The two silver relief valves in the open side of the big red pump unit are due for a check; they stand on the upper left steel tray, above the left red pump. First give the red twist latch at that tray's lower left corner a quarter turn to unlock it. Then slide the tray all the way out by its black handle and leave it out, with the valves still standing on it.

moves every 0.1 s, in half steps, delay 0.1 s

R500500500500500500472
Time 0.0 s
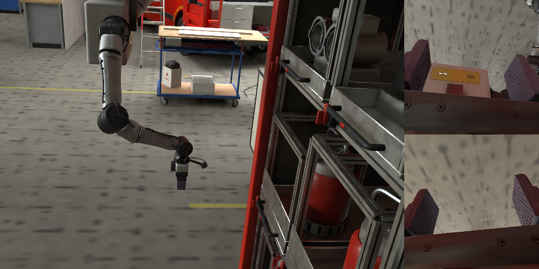C524 R491741643500600500507500400094e421658619 L491557742500600500507500400094e470526819

R504492501500500498500
R512480500501500494500
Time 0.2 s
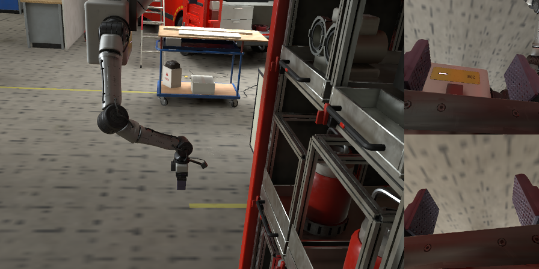C524 R491740643501600500507500400094e421658619 L491557742500600500507500400094e470526819

R524460501501500486500
R538436502501500476500
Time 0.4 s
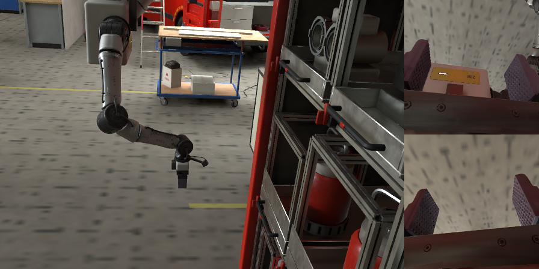C524 R494736643506600500507500400087e421657617 L491557742500600500507500400094e470526819

R548418504502500470500
R552408505502500468500
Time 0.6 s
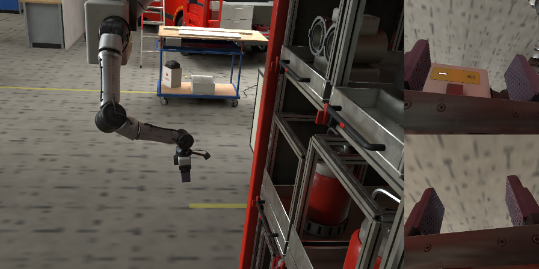C524 R499727643517599501507500400069e419654614 L491557742500600500507500400094e470526819

R554406505503500466500
R554406505503500466500
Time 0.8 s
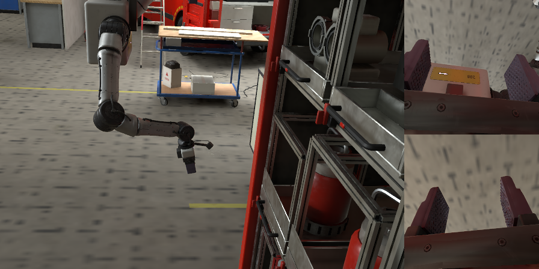C524 R505717644529596502507500400066e418651612 L491557742500600500507500400094e470526819

R556404505503500466500
R556404503502500468500
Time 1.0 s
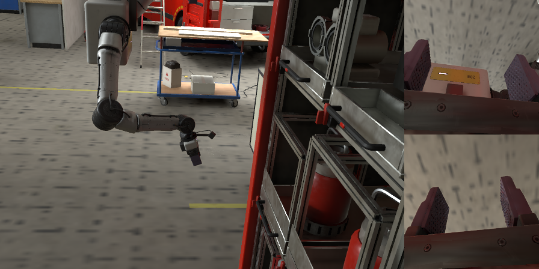C524 R511706644541591503507500400066e418649610 L491557742500600500507500400094e470526819

R554406505502498468500
R554404505503498466500
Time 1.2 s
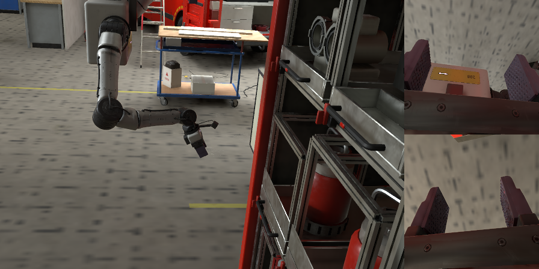C524 R515698645549587503507500400066e419649609 L491557742500600500507500400094e470526819

R555402503503500466500
R555402503503500466500
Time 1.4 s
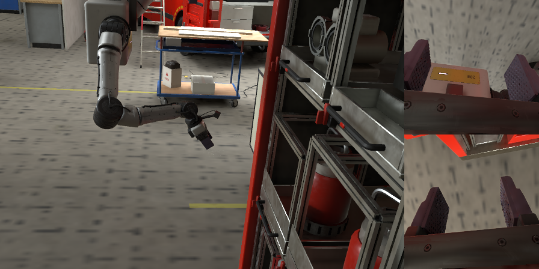C524 R523685645563578505508500400066e420647608 L491557742500600500507500400094e470526819

R554404505503500466500
R552404505503500466500
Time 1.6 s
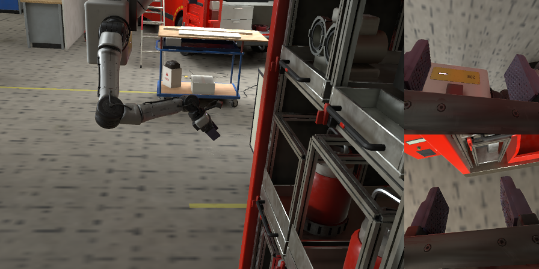C524 R529674645572569505508500400066e421647608 L491557742500600500507500400094e470526819

R552402505503500466500
R552402505503500466500
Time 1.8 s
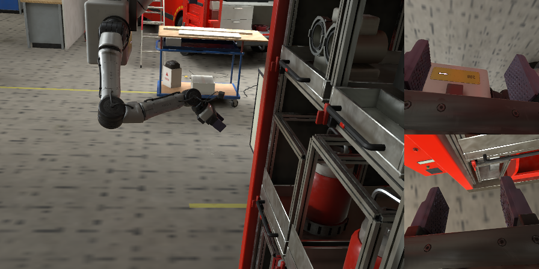C524 R534663646580559506508500400066e424647609 L491557742500600500507500400094e470526819

R552402505503500466500
R552400505503500466500
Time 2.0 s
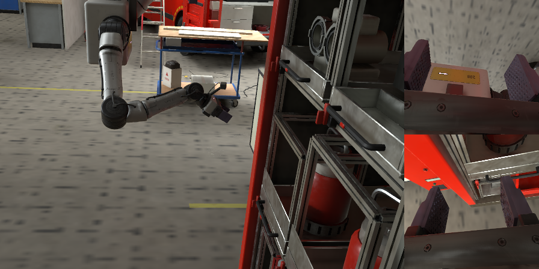C524 R539655646586551507508500400066e425647609 L491557742500600500507500400094e470526819

R550402504503500466500
R550402504503500466500
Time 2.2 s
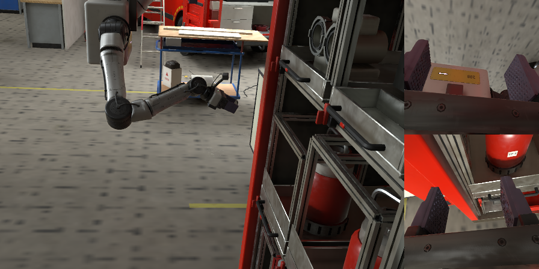C524 R546642647593537507508500400066e431649612 L491557742500600500507500400094e470526819

R550400504503500466500
R550400504503500466500
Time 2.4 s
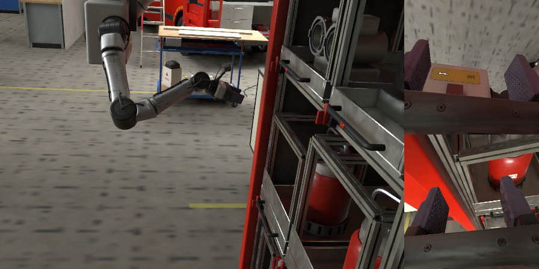C524 R551630647597524508508500400066e437649614 L491557742500600500507500400094e470526819

R546406503502498468500
R542416503502500472500
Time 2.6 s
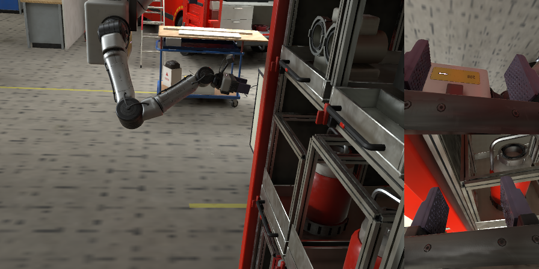C524 R557620648599513508508500400066e442649617 L491557742500600500507500400094e470526819

R532434502502500478500
R520458504501500484500
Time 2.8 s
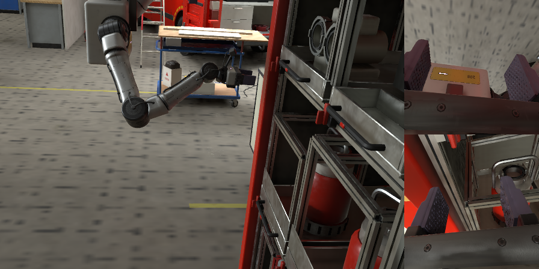C524 R560612648600504508508500400066e447649619 L491557742500600500507500400094e470526819

R510478502
R504492501
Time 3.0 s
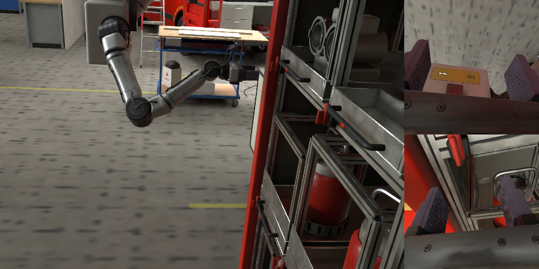C524 R562610648600500508508500400066e448649620 L491557742500600500507500400094e470526819

hold
hold
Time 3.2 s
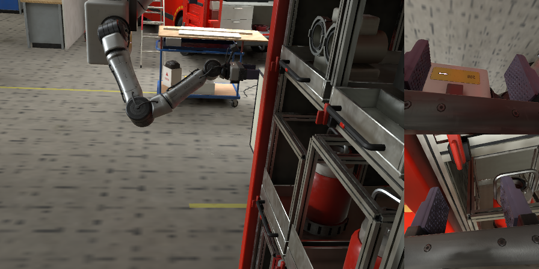C524 R562609648600500508508500400066e449649620 L491557742500600500507500400094e470526819

hold
R500500500500500498464
R509496506
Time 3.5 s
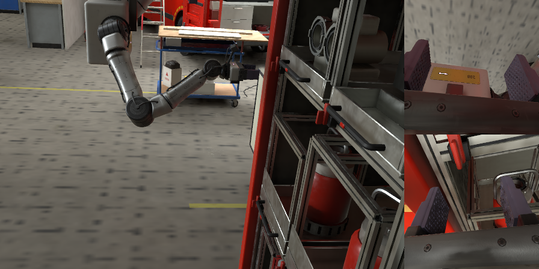C524 R562609648600500508508500400066e448649620 L491557742500600500507500400094e470526819

R522492513
R541486521
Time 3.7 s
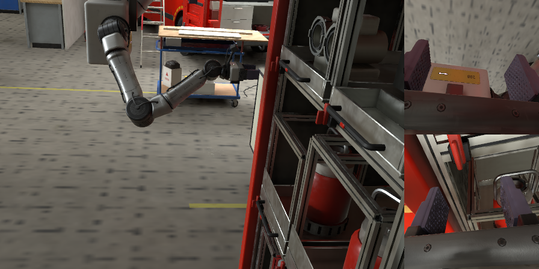C524 R563609649600500508508500400061e451649622 L491557742500600500507500400094e470526819

R556486526
R561488523
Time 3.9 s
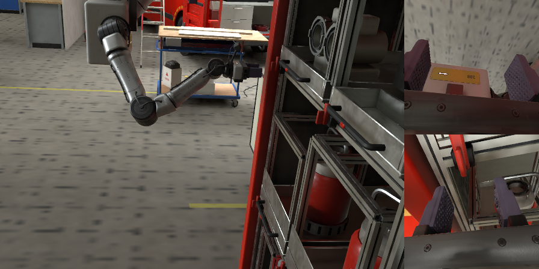C524 R568607652600500508508500400043e457648625 L491557742500600500507500400094e470526819

R553494513500500500462
R538498506
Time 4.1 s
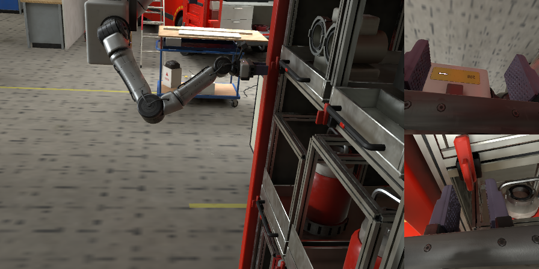C524 R573606654600499508508500400030e460647627 L491557742500600500507500400094e470526819

R524500503
R512500500
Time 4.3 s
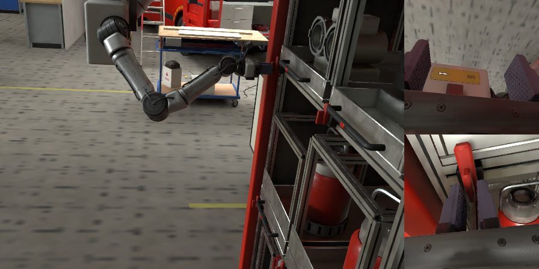C524 R579606654600499508508500400008e464646629 L491557742500600500507500400094e470526819

hold
hold
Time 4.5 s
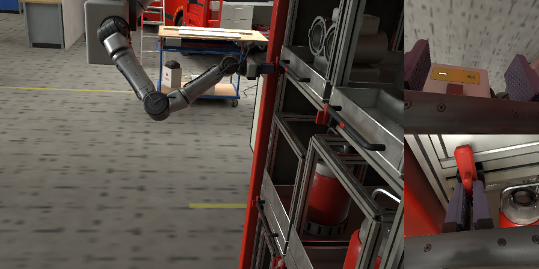C524 R579606654600499508508500400008e464646629 L491557742500600500507500400094e470526819

R504502499522500502500
R506502499548500506500
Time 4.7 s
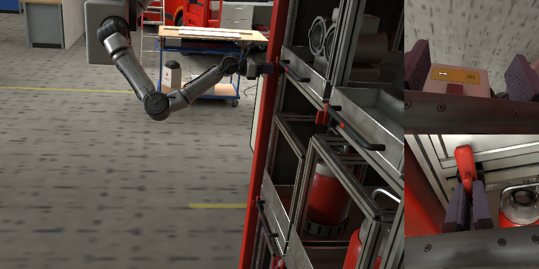C524 R579606654600499508508501400008e464646630 L491557742500600500507500400094e470526819

R506500499578500508500
R506500499596500509500
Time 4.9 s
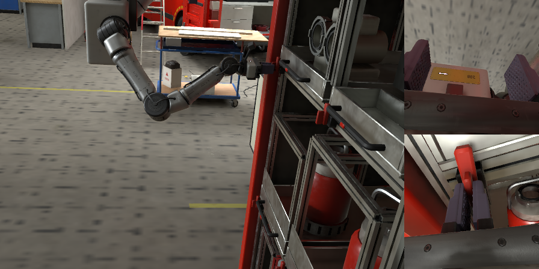C524 R579606654600500508508524403008e465650636 L491557742500600500507500400094e470526819

R506500499606500509500e519536588
R506500499608500510500
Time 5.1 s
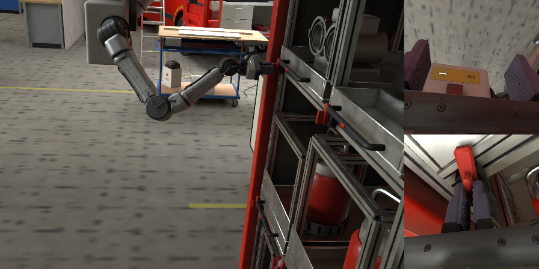C524 R579606654600500509507558419008e467654645 L491557742500600500507500400094e470526819

R506500499608500510500
R506500501604502509500
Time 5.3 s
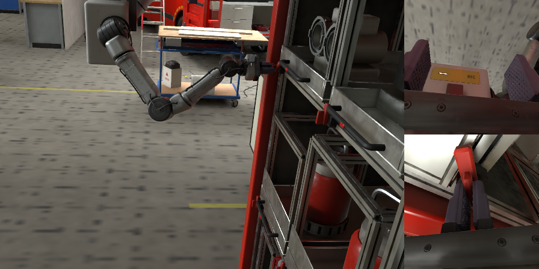C524 R579606654600500509504585448008e469657656 L491557742500600500507500400094e470526819

R506500501584502507500
R506500501558502504522
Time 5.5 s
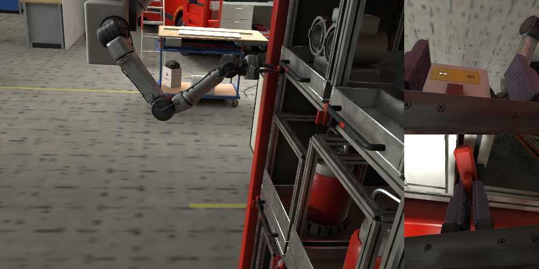C524 R579606654600500509501598482008e471658665 L491557742500600500507500400094e470526819

R506500499532502502500
R506500499512502500500
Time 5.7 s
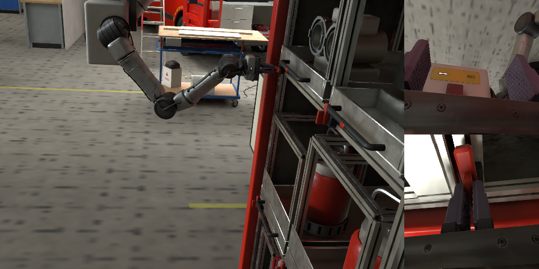C524 R579606654600500509500600500008e472658669 L491557742500600500507500400094e470526819

hold
hold
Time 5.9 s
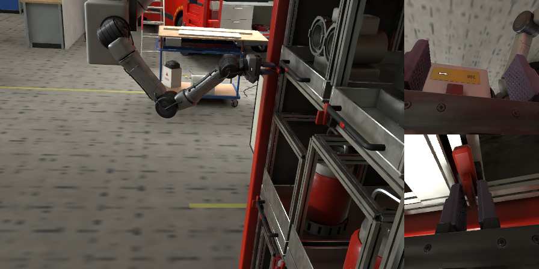C524 R580606655600500509500600502025e473657670 L491557742500600500507500400094e470526819

R498500500
hold
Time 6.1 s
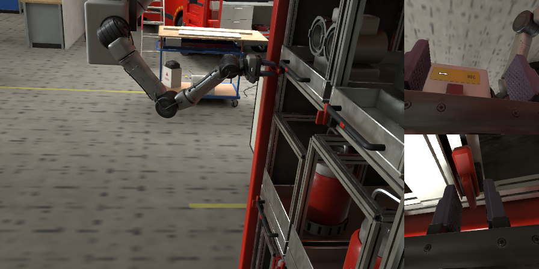C524 R579606654600500508500600502030e473657670 L491557742500600500507500400094e470526819

hold
hold
R489500494500500500510
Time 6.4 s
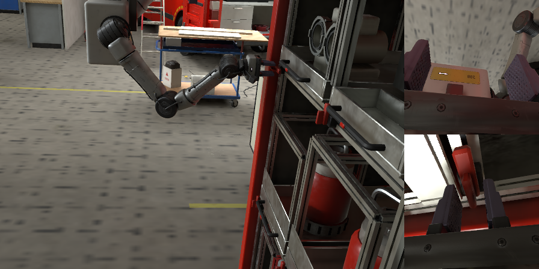C524 R579606654600500508500600502030e473658670 L491557742500600500507500400094e470526819

R477498483
R463494462498500500500
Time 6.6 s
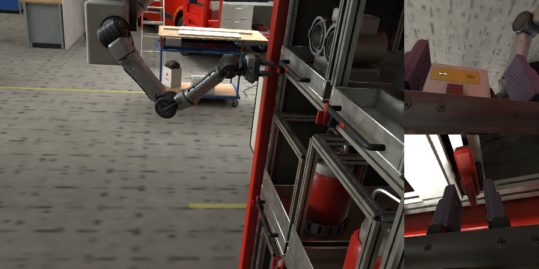C524 R578606653600500508500600502030e472658670 L491557742500600500507500400094e470526819

R459486441
R471478421496500499500
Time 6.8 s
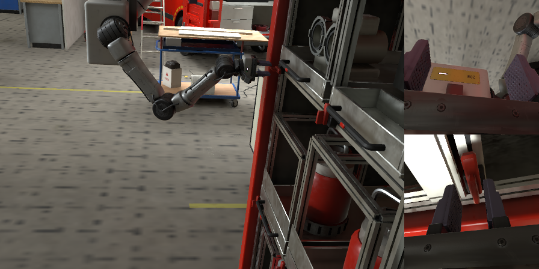C524 R572605646600500508500600502036e469659664 L491557742500600500507500400094e470526819

R492472411
R503468405
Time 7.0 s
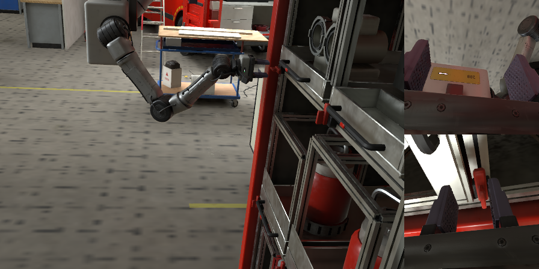C524 R571602637600499508501600500040e469657656 L491557742500600500507500400094e470526819

R507468404
R513468405
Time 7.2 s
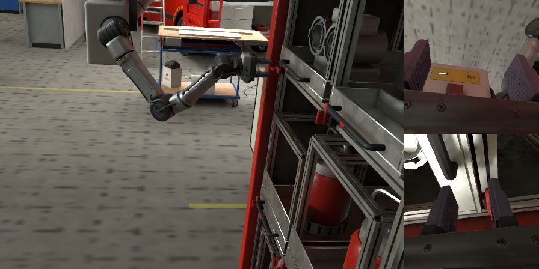C524 R572598626600499508501600500040e471653649 L491557742500600500507500400094e470526819

R523472409
R538478414
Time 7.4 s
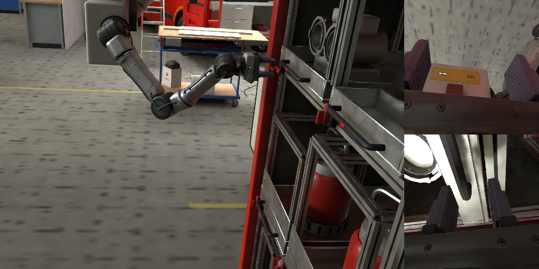C524 R574595616600500509500600500040e473647642 L491557742500600500507500400094e470526819

R552484425
R554492444
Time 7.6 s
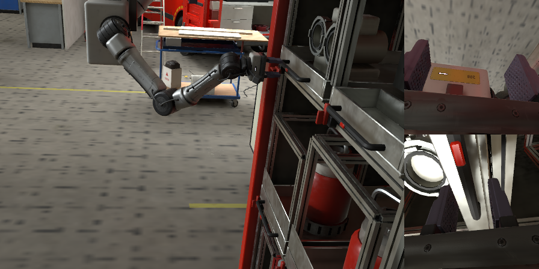C524 R580593607600499509501600500040e476640638 L491557742500600500507500400094e470526819

R548498463500500502460
R537502479
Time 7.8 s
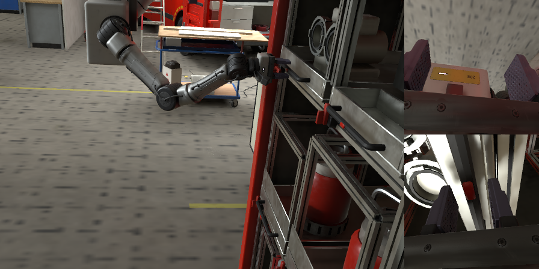C524 R584593604600500509500600500040e478637637 L491557742500600500507500400094e470526819

R523500486
R511500494
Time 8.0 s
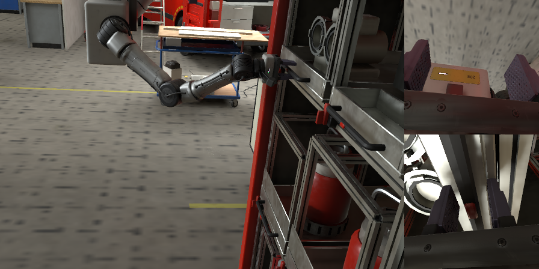C524 R588593601600500509500600500033e480632636 L491557742500600500507500400094e470526819

hold
hold
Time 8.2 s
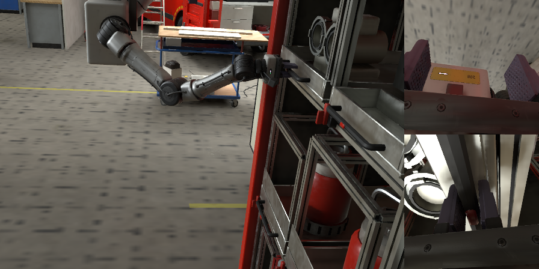C524 R588593601600500509500600500016e481631635 L491557742500600500507500400094e470526819

R500500502
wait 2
R492500500
